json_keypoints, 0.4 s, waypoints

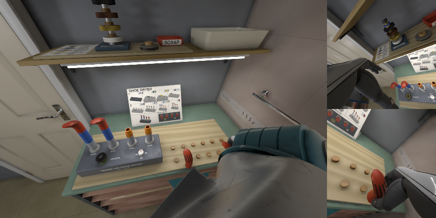R 79 -553 102, 0 0 -100, 53 -85 0, 35, tips 15 20 124, 21 71 125, 4 69 125. L 402 -79 731, 0 0 -100, -100 0 0, 96, tips 15 12 123, 21 -106 124, 4 -106 125. Base. Camera 90 -57 678, 57 -51 -64, -67 -74 0
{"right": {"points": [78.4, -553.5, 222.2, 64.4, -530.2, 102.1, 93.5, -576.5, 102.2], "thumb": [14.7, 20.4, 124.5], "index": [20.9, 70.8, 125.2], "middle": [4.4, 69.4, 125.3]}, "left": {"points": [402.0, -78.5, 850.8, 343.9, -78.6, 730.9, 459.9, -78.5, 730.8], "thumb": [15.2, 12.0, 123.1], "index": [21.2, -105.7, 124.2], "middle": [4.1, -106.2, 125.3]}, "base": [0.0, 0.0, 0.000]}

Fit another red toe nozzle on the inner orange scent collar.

{"right": {"points": [122.5, -528.9, 304.7, 122.6, -509.9, 184.6, 150.1, -537.7, 186.6], "thumb": [15.6, 33.4, 121.6], "index": [20.9, 61.7, 123.3], "middle": [4.4, 65.4, 123.3]}, "left": {"points": [402.0, -78.7, 850.8, 343.9, -78.7, 730.9, 459.9, -78.7, 730.8]}}
